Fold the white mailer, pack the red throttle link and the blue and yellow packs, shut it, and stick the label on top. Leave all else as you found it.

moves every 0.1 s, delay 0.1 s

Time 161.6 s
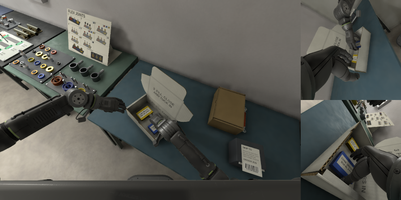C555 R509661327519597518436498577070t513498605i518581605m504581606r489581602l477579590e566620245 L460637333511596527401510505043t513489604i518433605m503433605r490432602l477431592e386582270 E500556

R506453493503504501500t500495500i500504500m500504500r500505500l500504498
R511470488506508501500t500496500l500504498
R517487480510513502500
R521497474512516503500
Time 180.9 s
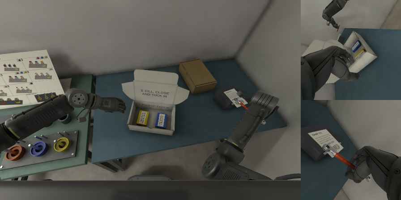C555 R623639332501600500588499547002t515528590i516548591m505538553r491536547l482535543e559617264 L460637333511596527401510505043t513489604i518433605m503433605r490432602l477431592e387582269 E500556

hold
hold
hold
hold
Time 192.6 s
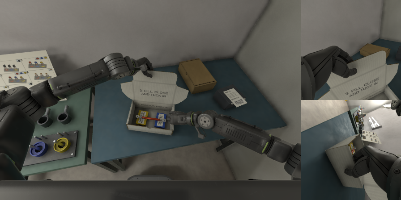C555 R530656329486588546401487495010t512525605i517548606m503547606r490545602l476549592e607591264 L502603363551586505485514402009t512473604i517451605m503453605r490455602l476451592e409573301 E500556

Rt501509498i500496498m500499499r500497500l501495500 L500499498501500500500i500505500m500505500l501504500
R501499499t502517495i500493497m500498498 L499500495504500500500t500496500i500505500
Rt502523492i499490495m500496496r500496498 L499500491509499501500t500496501
Rt502520493i499490496 L498501487515499501500t500497499i500502499r500503500l500504500
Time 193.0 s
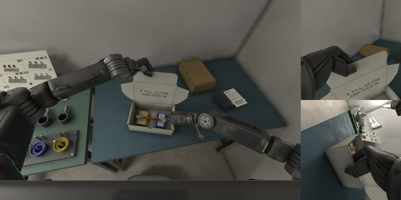C555 R530656329486588546401487495005t513527604i518546605m503545605r489543603l477543592e607591264 L501602362551586507485517403001t513470604i518456606m503458606r490458602l477456592e409574301 E500556

Rt502520493i499489496m501494497r501495498l500499500 L498502484520499501500t501490496i499506497m500503498r500504500l500504500
L499504484522499501500t502483492i499511495m501506497
L499505488522498501500t501482492i499512495m501506497r500503498
Ri500489495 L499507491521498500500i499512495m501506497r501504498l501502499
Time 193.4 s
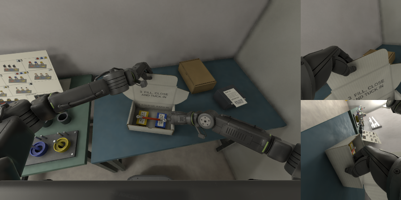C555 R530656330486588546401488495005t513528604i517545605m504544605r489543603l477542592e607591264 L501603358550582528486539409000t514467604i517456605m504458605r489460603l476459592e406581295 E500556

L500509494521498500500t500483493e503527479
L500513494521497500500r501503499e505529478
L500516496522497500500i500513495
L500520497522496500500t501483493i500512495
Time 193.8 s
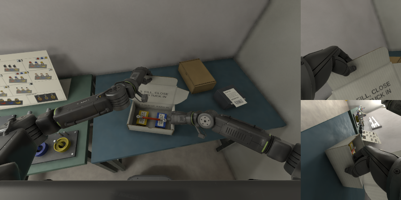C555 R530656330486587547401488495005t513527604i518545605m504544605r489543603l477542592e607591265 L501604357549572549488562422000t515467603i516456605m504458605r490460603l476458592e406589289 E500556

L500522498522496499500
L500524499522496499500
Rt501520492m500495497r501494497 L500525500522496498500e523531471
L500527501522497498500e523524479
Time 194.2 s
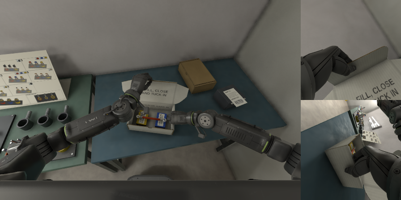C555 R530656330486588546401487495005t513527604i518545605m504544605r489543603l477542592e607591265 L501609357548554569491581442000t514467603i515456605m504457606r489457604l476457593e410601279 E500556

L500528502522497498500e522516490
L500530503522498498500t501482492i502509496l501503499e521508504
L500531505523499497500e524502516
L500525504519500497500
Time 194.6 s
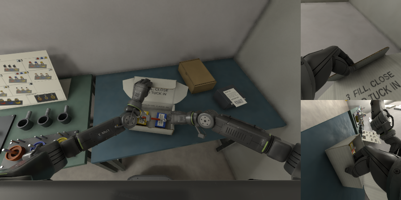C555 R530656330486587546401487495005t513528604i518546605m504545605r489543603l477542592e607591265 L501617359547531583494594467000t514469604i516458605m504457606r489456604l476458593e418608274 E500556

L500511501508501498500t502480492i500507497m499507497r501508496
L499496495495500500500t501488496i500505498m500505498r501505498l501502499
L498482489484500501500t501498500i500501500m500501500r500501500l500501500
Rt500512496i499493497m500497499r501496498 L497475484480500501500t501501500i500499500m500499500r501499500l500499500
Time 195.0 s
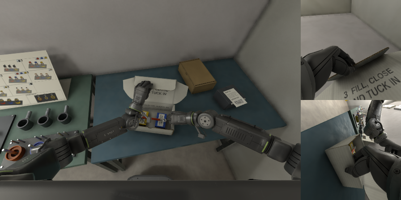C555 R530656330486588546401487495005t513528604i518546605m504544605r489543603l477542592e607591264 L501619359547523585496597476000t513469604i518458605m504456606r489455604l476457593e422607277 E500556

Rt500502500i500499500m500499500r500499500 L497475480483500501500t500501500i500498500m501498500r500498500l500498500
R499499498t500499500i500501500m500501500r500501500l500501500 L498481480488501501500t500502500i500498500m501498500r500498500l500497500
Rt500499500i500502500m500502500r500502500l500502500 L499489485492501501500t500502500i500497500m501497500r500497500l500497500
Rt500499500i500502500m500502500r500503500l500503500 L499494491t500507500i499490500m500491500r501493499l500490500
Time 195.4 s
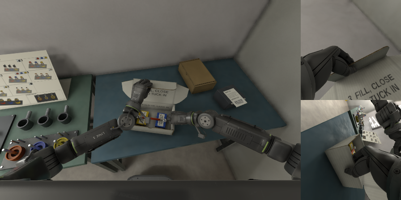C555 R530656330486588546401487495008t513525605i518547605m504546605r489544603l477542592e607591264 L500612353546541579493590457005t514471605i518455605m505454606r489453605l476455593e415608270 E500556

R499498499t500498500i500502500m500503500r500503500l500503500 L499497495497500500500t499512500i500484500m499490499r501487499l500483499
R499495499499500500500t500494500i500508500m500509500r501507499l500510500 L498497495t499510500i499482499m499489499r501490499l500489499
R499490499498500500500t500491500i500512500m500511500r500516500l500514500 L497496492t499505500i500492500m499492500r500493498l501494499
R499481500495501500500t500494500m500511500r500513500 L494492486t500501500i500499500r500496499l501496500
